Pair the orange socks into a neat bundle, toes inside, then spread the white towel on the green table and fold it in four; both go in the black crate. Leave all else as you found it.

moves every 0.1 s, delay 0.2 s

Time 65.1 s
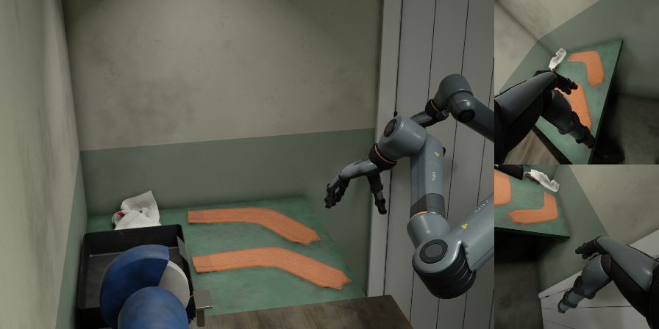C523 R607685696500600500415500553096t517487622i529606623m506607625r482607621e703686691 L561685625500600500585500447096t517513622i529394623m506393625r482393621e584671527

L499500498 B501500492
R499499498 B504500505
B511500519
B520500534
R496502501 L497502500 B529501546
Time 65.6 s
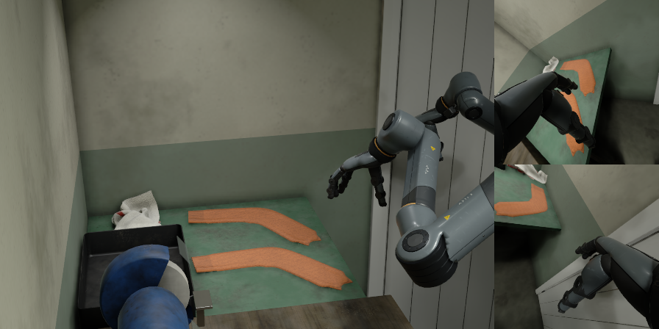C523 R613685702500600500419500559096t517487622i529606623m506607625r482607621e709686691 L563685633500600500581500441096t517513622i529394623m506393625r482393621e580671534

L496502499 B537502556
B542502564
R498500499 L499500499500499500500 B546503569
L500500499 B548503573
R499499499500499500500 B549503575
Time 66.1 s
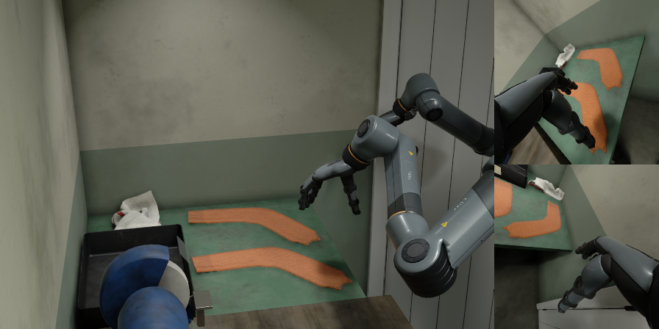C523 R579685696500600500410500543096t517487622i529606623m506607625r482607621e675686702 L542685619500600500590500457096t517513622i529394623m506393625r482393621e577671524

B548503573
B546503571
B541503563
B535502553
R503499500 B529502542
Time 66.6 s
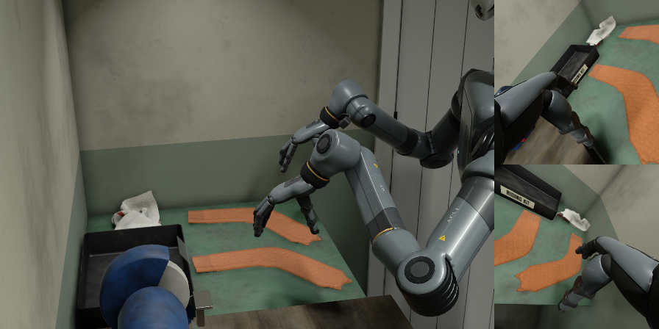C523 R529685674500600500401500516096t517487622i529606623m506607625r482607621e621686708 L516685591500600500599500484096t517513622i529394623m506393625r482393621e575671509

R503499501 L502499501 B521501530
B512501516
R503499502500501500500 L502498502500501500500
hold
hold
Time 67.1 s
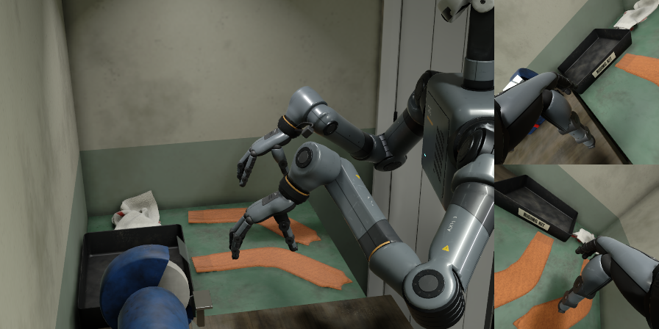C523 R506685658500600500400500501096t517487622i529606623m506607625r482607621e592686704 L505685573500600500600500499096t517513622i529394623m506393625r482393621e576671501

L500500500
hold
hold
hold
hold
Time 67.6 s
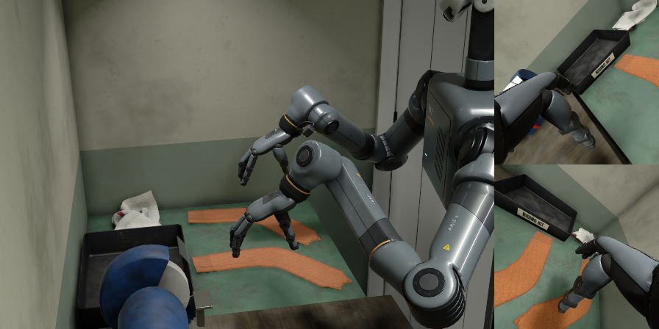C523 R507685659500600500400500502096t517487622i529606623m506607625r482607621e593686704 L505685574500600500600500497096t517513622i529394623m506393625r482393621e576671502

R497502503t500504501i500496501m500496500r500496500 L503502507500502500500t500496501i500504501m500504500r500504500 B500500500
R491505506t500509502i499491501m500490500r501490500 L506505515500505500500t500491502i499509501m500510500r501510500
R484509511500499500500t500511501i499489501m500488500r501488500 L509509527500508500500t500489501i499511501m500512500r501512500
R479512515t500512501i499488500m500488500r501489500 L513512537500511500500t500488501i499512500m500512500r501512500
R477514518500498501500t500512500i499488500m500488500r501488500 L516514543501512501500t500488500i499512500m500512500r501512500
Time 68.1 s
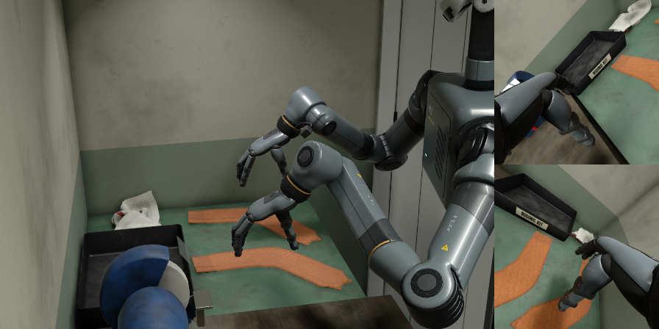C523 R505686660500600500400500502095t517491623i529602625m506603625r482603621e592685704 L507686577500600500600500494095t517509623i529398625m506397625r482397621e575672503

R476514519t500512500i499488500m500488500r501488500 L517515545501513501500t500488500i499512500m500512500r501512500
R475514518500499501500t500512500i499488500m500488500r501488500 L517515546500514500500t500488500i499512500m500512500r501512500
R474514518500498501500t500512500i499488500m500488500r501488500 L517515546501514500500t500488500i499512500m500512500r501512500
R474515518t500510500i499490500m500489500r501489500 L517515545501513500500t500490500i499512500m500512500r501512500e489505522
R475515518500499501500t500508500i500495500m500495500r500495500 L517515545501513501500t500491500i500505500m500511500r501507500e488504523
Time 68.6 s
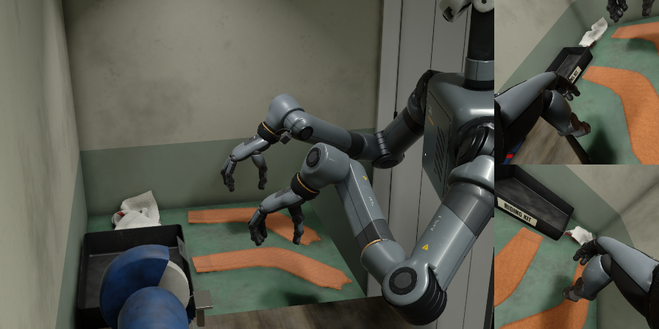C523 R493693669500600500400500500058t517509624i527583625m506584625r484584621e590684705 L514693600499600500596501471058t517491624i527417625m506416625r484416621e569677513

R475515518500498501500t500502500i500497500m500496500r500496500 L516514545501514501500t500492500i499505500m500505500r500505500
R475514519t500502500m500498500 L517515545501514500500t500498500m500503500r500503500
R474514519500499501500t500502500i500497500 L517515545501513500500t500497500
R475515518500499501500t500511498i499493499m500496499 L517515545501513501500t500494498i500504499m500503499
R475515518500498501500t500501500i500499500m500499500 L517515545501514501500t500498500i500501500m500501500
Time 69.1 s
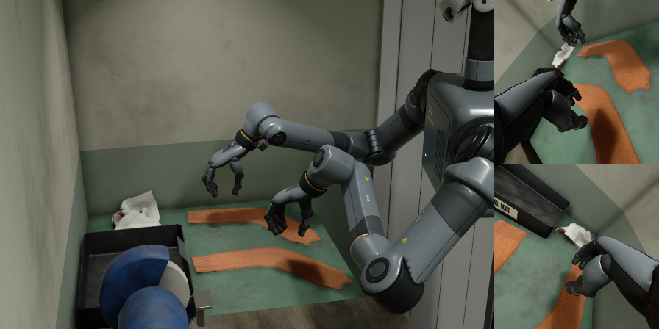C523 R478702679500600500400500496038t517519624i526573625m506574625r485573621e585682705 L523702626499600501585502447033t517478624i526429625m506429625r485428621e562680527

R475514518t500499500i500502500 L516514545501514500500
R476513517501499501500 L516514543501513500500e493498529
R478513515501499501500m500501500 L514513539501511500500
R483509512500499501500 L511510530501509500500
R489505508 L507506519501506500500
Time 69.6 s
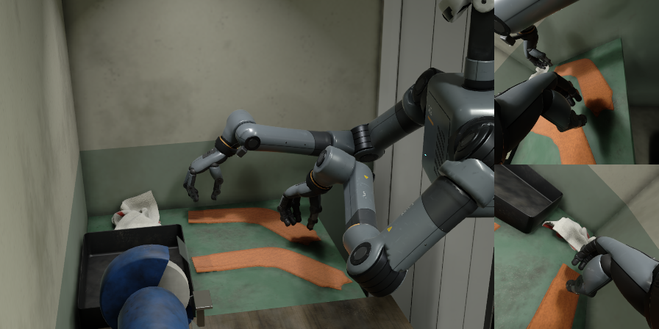C523 R464710688499600500400499493034t517522624i526572625m506572625r485573621e576678703 L531710651498600502569503428030t517476624i526430625m506430625r485429621e558681543

R495502503 L503502509
hold
hold
L500500499
R501501500 L500501499
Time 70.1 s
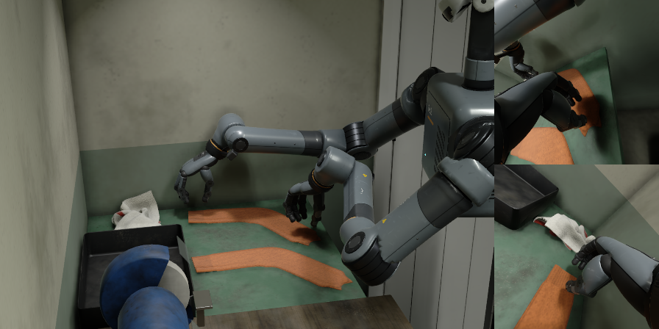C523 R458713692498600500400498492035t517521624i526573625m506572624r485573621e572676701 L534713661498600503562503421030t517476624i526430625m506430625r485429621e557680550

R501506499 L501506499
R502512498 L501511499
R503516497 L500516498
R503518497 L500518498
R502516498 L500517499
